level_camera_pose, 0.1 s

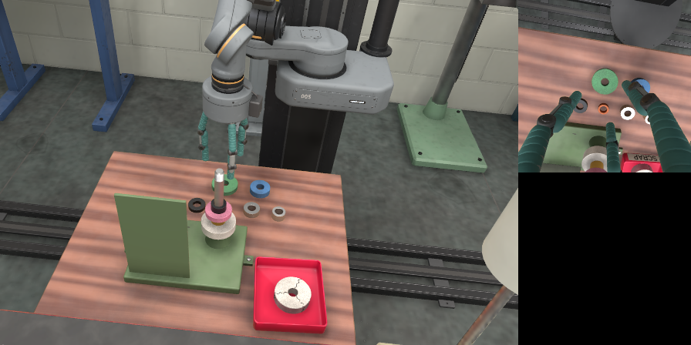R -26 675 778, 0 100 0, 68 0 73, 80. Base. Camera 1499, 5 67 74, 100 -8 0
R493669445500600500568500573080 B500500500

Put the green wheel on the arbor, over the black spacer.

R493678448500600500568500573080
